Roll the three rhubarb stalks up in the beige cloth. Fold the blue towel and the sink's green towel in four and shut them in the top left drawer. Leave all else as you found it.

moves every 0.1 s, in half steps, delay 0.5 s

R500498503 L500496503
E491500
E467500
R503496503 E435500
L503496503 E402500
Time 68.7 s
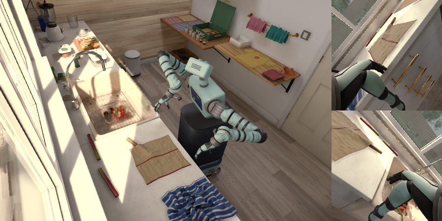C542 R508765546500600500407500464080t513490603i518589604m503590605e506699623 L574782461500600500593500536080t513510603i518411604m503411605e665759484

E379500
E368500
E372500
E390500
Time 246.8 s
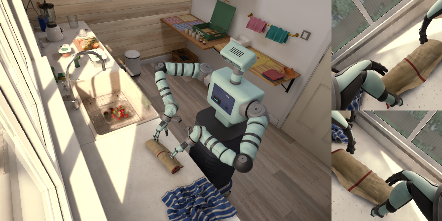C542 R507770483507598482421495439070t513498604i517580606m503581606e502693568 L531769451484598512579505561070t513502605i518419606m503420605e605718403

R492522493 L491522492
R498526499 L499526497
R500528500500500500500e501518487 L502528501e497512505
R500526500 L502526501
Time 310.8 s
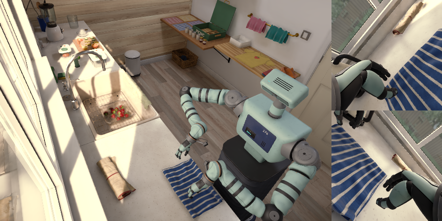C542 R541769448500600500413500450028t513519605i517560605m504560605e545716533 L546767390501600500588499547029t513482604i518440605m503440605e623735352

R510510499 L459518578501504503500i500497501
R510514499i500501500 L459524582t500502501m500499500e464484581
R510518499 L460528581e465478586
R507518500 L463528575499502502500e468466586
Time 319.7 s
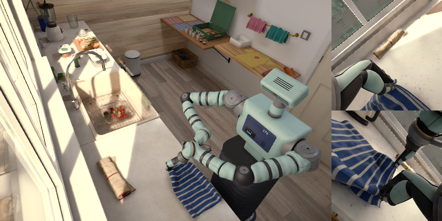C542 R545781447493600496414492450000t512531604i518540605m503541604e549727532 L520772428491599514589502545000t512472605i517461604m504461604e599714382

Rt501485501i500520501m500518501
Rt501482501i499522500m500516501
Ri499517499m500513500
Rt500493500i500508499m500507500
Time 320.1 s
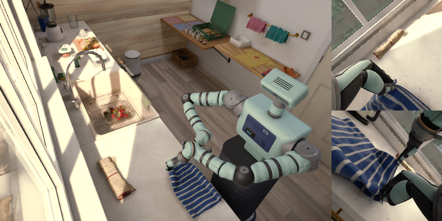C542 R546784448491599495414489450000t511531604i518541605m503541604e550729533 L520772428491599514589502545000t512472605i517461604m504461604e599714382

Rt500498500i500502500
hold
hold
R501498498
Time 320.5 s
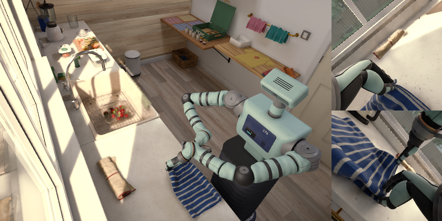C542 R546785448491599495414489450031t512517604i517562605m503560605e550730533 L519772428491599514589502545000t512472605i517461604m504461604e599714382

R499498497
R499496497
R498496496
R496496495
R496496495
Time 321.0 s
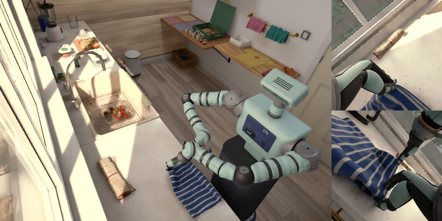C542 R546785448491599495414489450036t512515604i517564605m503564605e550730533 L520772428491599514589502545000t512472605i517461604m504461604e599714382

R496498495
R496498495
R496496495
R498496496
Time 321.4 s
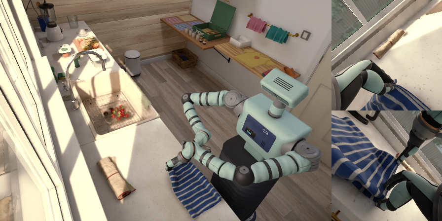C542 R545785448491599495414489450036t512515604i517564605m503564605e550729533 L520772428491599514589502545000t512472605i517461604m504461604e599714382

R498496496
hold
R501498498
R501500498502500497500
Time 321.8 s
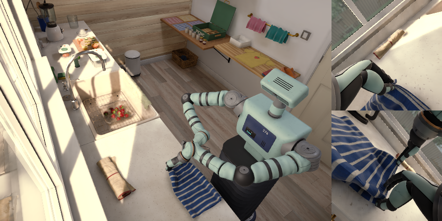C542 R543785447491599495414490450036t512514604i517564605m503564605e550729532 L520772428491599514589502545000t512472605i517461604m504461604e599714382

R501500498505500491500
R501502498507500488500
R501504498507500488500
hold
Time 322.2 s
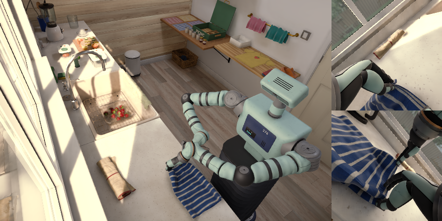C542 R542785446491599495414489450036t512514604i517564605m503564605e549729532 L520772428491599514589502545000t512472605i517461604m504461604e599714382

Rt501501500
hold
Ri501500500
Rt500503500i501497500m501498500
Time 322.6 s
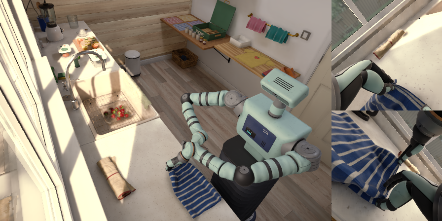C542 R542786446499600499414499449036t512515604i517564605m503563605e548727530 L520772428491599514589502545000t512472605i517461604m504461604e599714382

R503500499t500505500i500495500m500496500
R501500498
R499500497t500504500i500495500m500496500
Rt500504500i500495500m500496501
R498500499t500504500i500495500m500496501
R497500498t500504500i500494500m500496500e494494494
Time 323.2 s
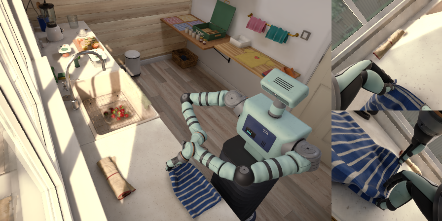C542 R542786446499600500414499449032t513517604i518562605m504562605e548727530 L520772428491599514589502545000t512472605i517461604m504461604e599714382

R499502497t500505500i500494500m500495500
R499502497i500494500m500495500
R498502496t499505500i500493500
R499502497t499505500i500493500m500495500
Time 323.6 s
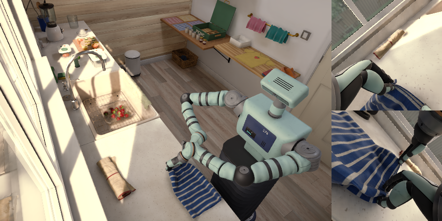C542 R541785446499600499414499449024t513521605i518557606m503557605e548727530 L520772428491599514589502545000t512472605i517461604m504461604e599714382

R501502498t499505500i500493500m500495501
R501502498t500506499i500492499m500495500
Rt500506499i500492498m500495500
Rt500506500i500492498m500494500
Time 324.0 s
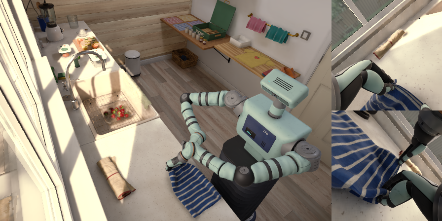C542 R540785445499600500414499449014t513524605i518551606m503551605e547726529 L520772428491599514589502545000t512472605i517461604m504461604e599714382

R502502501t500503500
Rt500501500m500494500
Rt500511496i499493497m500496498
Rt501520493i498489495m501495497
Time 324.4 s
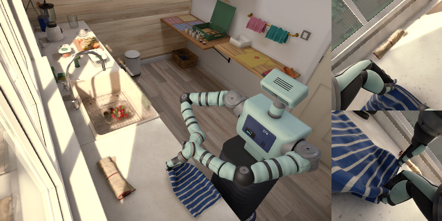C542 R540785445499600500414499449004t513528605i518544606m503546605e547726529 L520772428491599514589502545000t512472605i517461604m504461604e599714382

R503502499t502527490i498486493m501493496
Rm501493496
hold
hold
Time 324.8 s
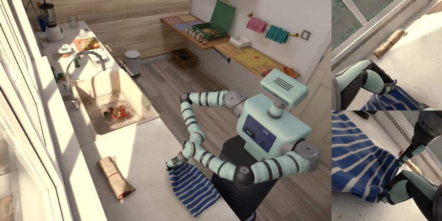C542 R539785445499600500414499449002t513527606i518541605m503542606e547726529 L520772428491599514589502545000t512472605i517461604m504461604e599714382

R503492499501500503500
R505482499500500507500 L501496498
R508474498498500511500 L501494498
R509470496499500513500 L501492498
R513466494501500514500 L502490497503502499500
